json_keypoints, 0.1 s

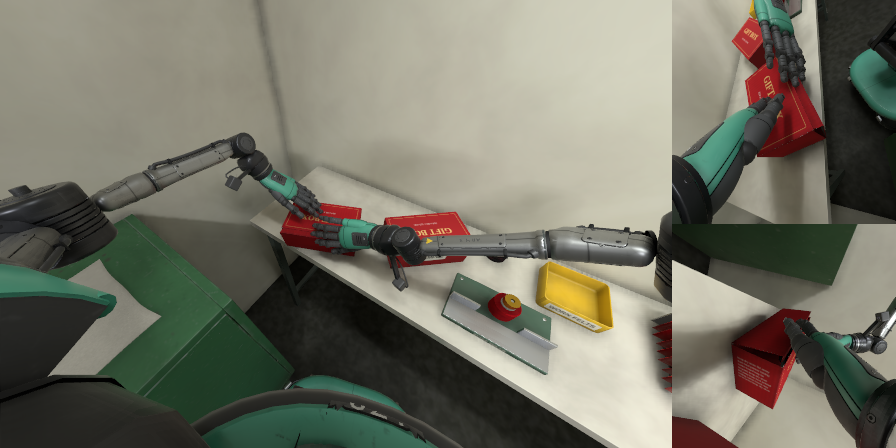R 511 96 866, 82 23 -52, -33 94 -11, 31, tips 55 104 74, 28 145 94, 6 154 102, -18 144 98, -40 123 85. L 519 303 873, -1 16 -99, -18 97 15, 30, tips 56 -104 74, 26 -143 97, 5 -153 102, -18 -145 97, -40 -123 85. Base. Head 15 45. Camera 107 22 1355, 63 19 -75, 26 -96 -2
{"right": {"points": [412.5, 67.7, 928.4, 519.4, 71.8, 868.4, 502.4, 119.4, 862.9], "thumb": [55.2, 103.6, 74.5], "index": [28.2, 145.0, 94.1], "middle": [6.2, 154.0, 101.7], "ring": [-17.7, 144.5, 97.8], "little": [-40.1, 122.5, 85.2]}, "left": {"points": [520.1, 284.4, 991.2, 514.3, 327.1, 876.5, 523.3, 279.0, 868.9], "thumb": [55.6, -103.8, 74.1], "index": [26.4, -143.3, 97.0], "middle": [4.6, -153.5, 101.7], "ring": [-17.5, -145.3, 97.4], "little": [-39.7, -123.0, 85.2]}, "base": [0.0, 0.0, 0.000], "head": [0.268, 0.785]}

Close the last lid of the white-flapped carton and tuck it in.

{"right": {"points": [421.7, 69.4, 932.3, 528.2, 73.8, 871.9, 511.8, 120.2, 866.7], "thumb": [55.2, 103.7, 74.4], "index": [24.2, 143.0, 97.1], "middle": [6.2, 156.0, 97.7], "ring": [-17.0, 144.3, 98.2], "little": [-40.2, 122.3, 84.9]}, "left": {"points": [518.6, 280.8, 982.0, 512.2, 321.9, 868.2, 517.7, 288.7, 861.1], "index": [26.6, -143.1, 96.3], "middle": [10.6, -140.6, 113.8], "ring": [-17.7, -145.4, 97.3], "little": [-39.7, -122.9, 85.3]}, "base": [0.0, -0.1, 0.000]}
